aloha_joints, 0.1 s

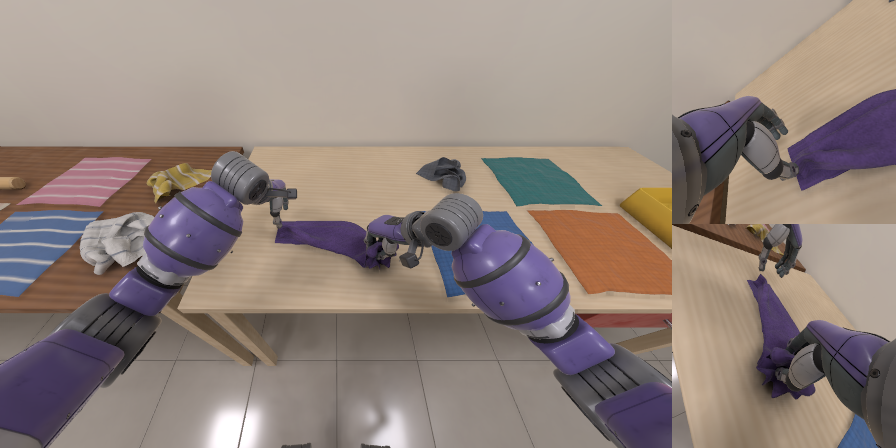R joints 52 34 -33 117 40 -77 8, 480 -101 841, -1 0 -100, 80 60 0, 0, tips 18 43 121, 22 59 125, 5 58 125, -12 55 122. L joints 64 26 -34 100 21 -84 35, 589 146 865, 1 0 -100, -100 0 -1, 50, tips 14 -14 124, 21 -79 125, 4 -79 126, -13 -80 121. Torso joints 412. Base. Head 0 48. Camera 172 0 1290, 67 0 -74, 0 -100 0
[1.125, 0.456, -0.592, 1.743, 0.370, -1.475, 0.608, 0.52, 0.014, -0.014, 0.124, 0.021, -0.079, 0.125, 0.004, -0.079, 0.126, -0.013, -0.080, 0.121, 0.901, 0.596, -0.567, 2.038, 0.706, -1.345, 0.133, 0.00, 0.018, 0.043, 0.121, 0.022, 0.059, 0.125, 0.005, 0.058, 0.125, -0.012, 0.055, 0.122, 0.412, 0.000, 0.000, 0.000, 0.002, 0.837]

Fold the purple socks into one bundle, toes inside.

[1.125, 0.456, -0.592, 1.742, 0.370, -1.474, 0.608, 0.52, 0.015, -0.014, 0.124, 0.021, -0.079, 0.125, 0.004, -0.080, 0.126, -0.013, -0.080, 0.121, 0.966, 0.579, -0.575, 2.018, 0.751, -1.394, 0.110, 0.00, 0.019, 0.066, 0.110, 0.020, 0.041, 0.118, 0.005, 0.051, 0.121, -0.012, 0.055, 0.122, 0.412, 0.000, 0.000, 0.000, 0.002, 0.837]
